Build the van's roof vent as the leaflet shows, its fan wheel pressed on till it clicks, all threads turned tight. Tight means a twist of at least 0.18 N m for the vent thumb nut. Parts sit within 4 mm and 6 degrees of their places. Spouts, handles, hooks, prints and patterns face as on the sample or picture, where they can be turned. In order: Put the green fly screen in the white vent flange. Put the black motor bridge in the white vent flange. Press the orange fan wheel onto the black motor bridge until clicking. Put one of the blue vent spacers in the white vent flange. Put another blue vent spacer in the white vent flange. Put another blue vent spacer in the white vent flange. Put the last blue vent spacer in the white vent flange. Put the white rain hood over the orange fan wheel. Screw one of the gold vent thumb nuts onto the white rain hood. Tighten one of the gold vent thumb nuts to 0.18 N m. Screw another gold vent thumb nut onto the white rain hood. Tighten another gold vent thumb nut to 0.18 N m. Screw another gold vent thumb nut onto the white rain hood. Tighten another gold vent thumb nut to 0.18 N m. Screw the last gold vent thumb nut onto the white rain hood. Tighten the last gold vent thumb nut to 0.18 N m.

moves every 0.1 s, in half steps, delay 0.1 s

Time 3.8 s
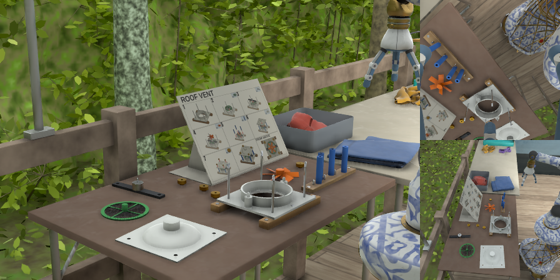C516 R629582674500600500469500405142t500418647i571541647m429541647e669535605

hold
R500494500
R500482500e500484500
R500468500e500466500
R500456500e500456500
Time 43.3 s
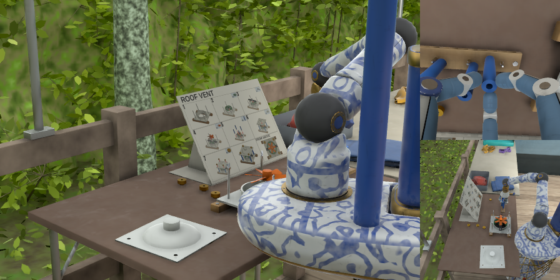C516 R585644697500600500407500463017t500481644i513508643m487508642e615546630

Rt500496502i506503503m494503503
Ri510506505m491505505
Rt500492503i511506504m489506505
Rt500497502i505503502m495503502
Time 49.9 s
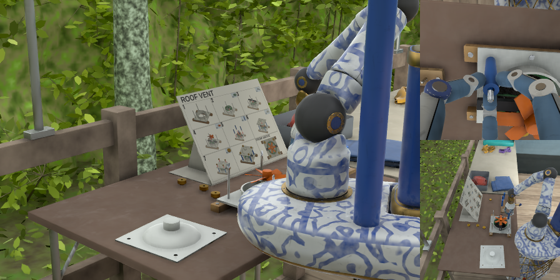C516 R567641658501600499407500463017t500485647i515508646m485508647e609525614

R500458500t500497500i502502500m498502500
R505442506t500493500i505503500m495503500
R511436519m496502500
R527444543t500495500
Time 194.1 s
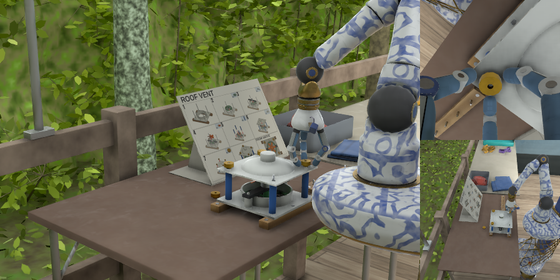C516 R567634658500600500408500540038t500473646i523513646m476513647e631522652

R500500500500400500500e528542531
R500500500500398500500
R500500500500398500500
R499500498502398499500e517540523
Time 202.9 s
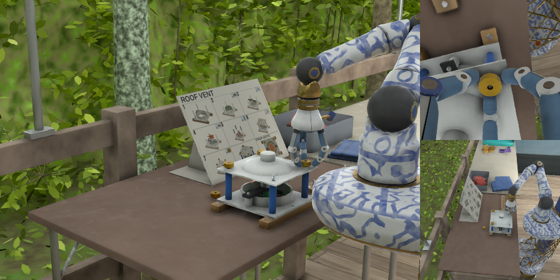C516 R567634658500600499506499400031t500477647i520512647m479512647e644545665

R500500500500508500500t500506500i496497500m505498500
R500500500500514500500t500506500i496497500m501500500
R500500500500530500500t500502499i499499499m502499499
R501500497500550500500t500506497i493496497m507495497e495486494
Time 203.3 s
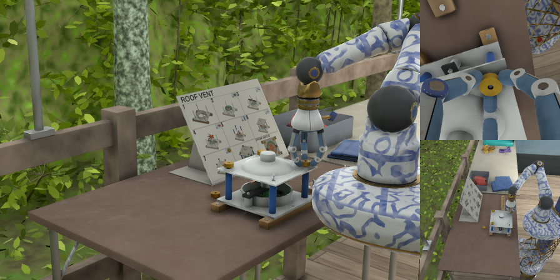C516 R567634659500600499497499400025t500481648i518510647m481511647e643544665

R501500497500578500500t500509495i488494494m512492494
R500500500500598500500t500510495e488466484
R500500500500606500500t500511495i488494494
R500500500500608500500t500511495i487493493m513492494e482460480
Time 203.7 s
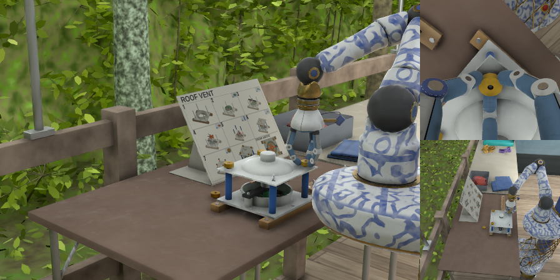C516 R567634658500600500439500420023t500482647i517510647m483510646e641539662

R500500500500610500500t500512495i486492493
R500500500500610500500m513492493e477460475
R500498500500610500500
R500500500500608500500
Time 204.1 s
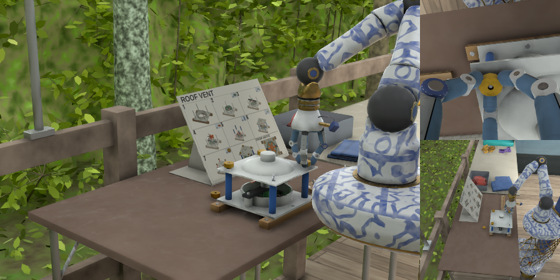C516 R567634658500600500400500491022t500482647i517509646m483510646e637530657

R498500501500608500500e469460473
R498500501500608500500
R500500500500608500500
R500500500502608499500e464462466
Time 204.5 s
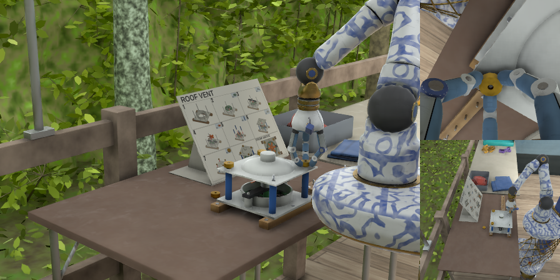C516 R567635658500600499426500567022t500482647i517509647m483510646e630521651

R499500503503608501500
R499500503501608502500
R501500502500608500500
R501500502500608500500
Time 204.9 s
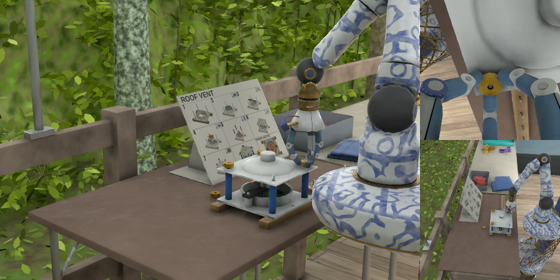C516 R567635658500600500499500600022t500482647i517509647m483509646e621513643

R501500502500608500500i485494492m511492494
R501500502500608500500
R501500502500608500500
R501500502500608500500
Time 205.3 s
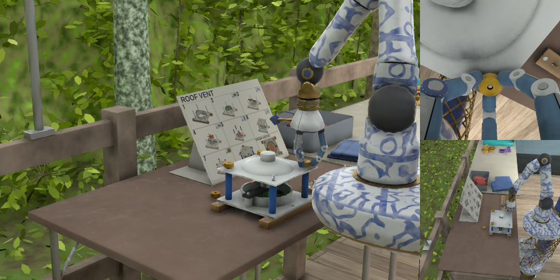C516 R567635658500600500573500569022t500482647i516509646m482509646e612508637

R503500501500610500500i487493493m513494494
R502498499500602500500
R502498499500562500500
hold
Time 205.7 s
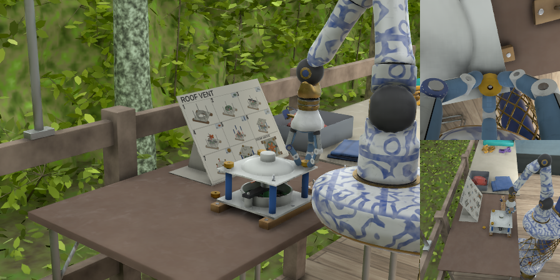C516 R567635658499600500600501500022t500482647i516510646m482509646e607506632

Rt500510495i489493495m511494495
R500500500499500498500t500511495i488492494m513494494
Rt500512494i487492493
Rt500510495i489493494m511494495
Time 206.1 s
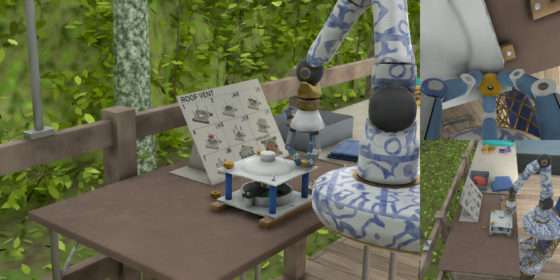C516 R567635658500600499600500495022t500482647i516510646m482509646e606506632

R503498501t500506497i493496496m507497497
Rt500502499i498498499m502499499
R502500499500496500500t500500501i501500500m500501500
R500500500500492500500t500499500i501501500m499501500
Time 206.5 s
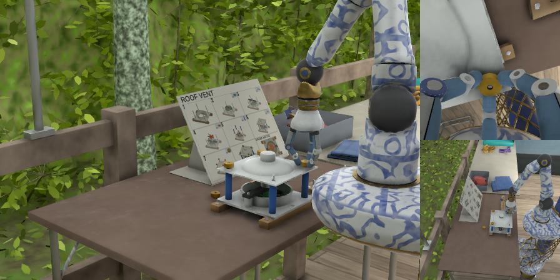C516 R567635658500600499600500496024t500480647i517510646m481510646e606506632

R500500500500484500500t500499500i501501500m499501500
R500500500500466500500t500498499i502501500m498501500
R502500499500444500500t500494500i505503500m496503500
R502500499500418500500t500494500i505503500m495504500
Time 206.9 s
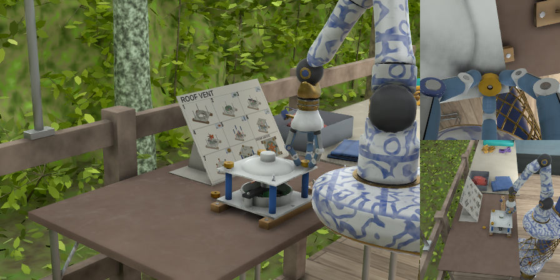C516 R567635658500600499599500516028t500479647i519511646m480511647e607506632

R500500500500400500500i504502500m497502500
R500500500500392500500m499501500
R501500502500390500500
R500500500500390500500
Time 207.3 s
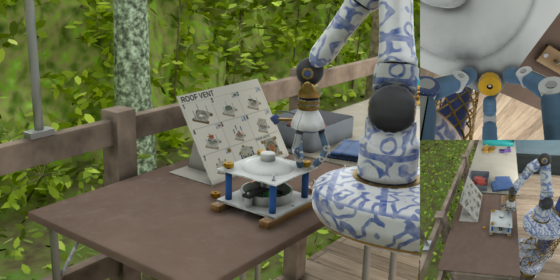C516 R567635658500600500561500579038t500473647i523513647m476513647e613508636

R500500500500392500500
R500500500500392500500
R500498500500392500500
R500500500500390500500
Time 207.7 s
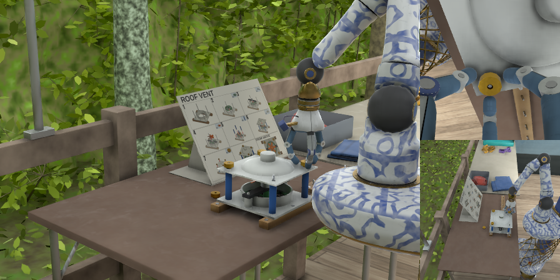C516 R567635658500600500483500599038t500473647i523513647m476513647e621513643

R500500500500390500500
R500500500499392498500
R500500500499392498500
R500500500500392500500
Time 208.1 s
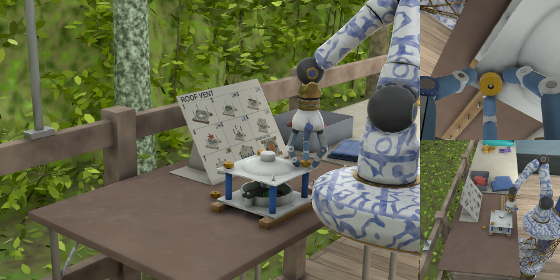C516 R567635658500600500416500554038t500473647i523513647m476513647e630521651

R500500500500390500500
R500500500500392500500e528544531
R500500500500392500500
R500500500500390500500
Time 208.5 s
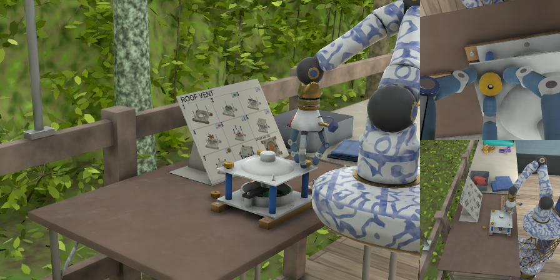C516 R567634658499600499403499474038t500473647i523513647m476513647e637530657

R499500498502390499500e518542524
R500500500502392499500
R500500500500392500500
R499500498500390500500e513542518
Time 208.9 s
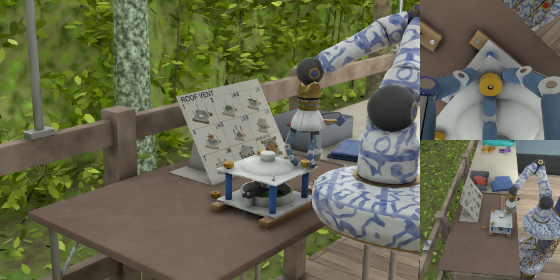C516 R567634658499600500454500411038t500473647i523513647m476513647e642539662

R500500500500398500500
R500500500500438500500
R500498500500478500500
hold
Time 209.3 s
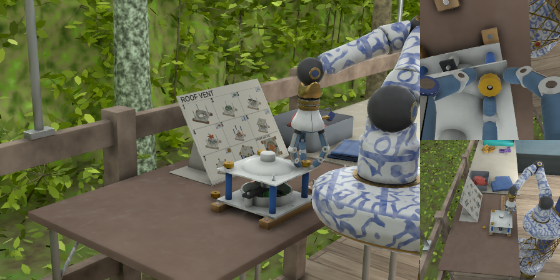C516 R567634658499600500511500401038t500473647i523513647m476513647e644546665

R500500500
Rt500504500i498499500m503499500
Rt500506500i496498500m505498500
R500500500500502500500t500506500
R500500500500504500500t500506500i496497500m504497500
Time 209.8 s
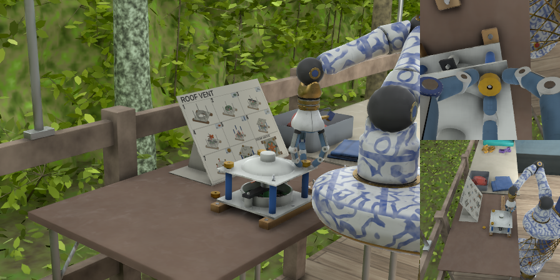C516 R567634658499600500511500401032t500477647i521512647m479512647e644546665

R500500500500504500500t500506500i496497500m504497500
R500500500500508500500t500504500i496497500m504497500
R500500500500516500500t500500499i496498500m500500499
R500500500500532500500t500507497i494497497m507496497e494492496
